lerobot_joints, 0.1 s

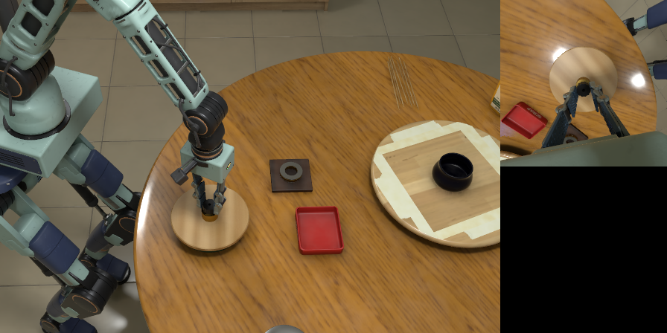R joints 1 27 -4 116 3 37 89, 460 -33 93, 0 0 -100, -99 11 0, 29. Torso joints 303. Base. Camera 786 -791 1224, -19 61 -77, 95 32 2
{"j1.pos": 1.0, "j2.pos": 27.1, "j3.pos": -4.0, "j4.pos": 116.2, "j5.pos": 3.1, "j6.pos": 36.8, "j7.pos": 89.3, "grip.pos": 21, "t1.pos": 303.4, "forward.pos": 0.0, "left.pos": 0.0, "turn_left.pos": 0.0}

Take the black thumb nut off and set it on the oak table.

{"j1.pos": 8.1, "j2.pos": 27.1, "j3.pos": 4.5, "j4.pos": 116.5, "j5.pos": -4.0, "j6.pos": 36.2, "j7.pos": 68.0, "grip.pos": 1, "t1.pos": 303.8, "forward.pos": 0.0, "left.pos": 0.0, "turn_left.pos": 0.0}
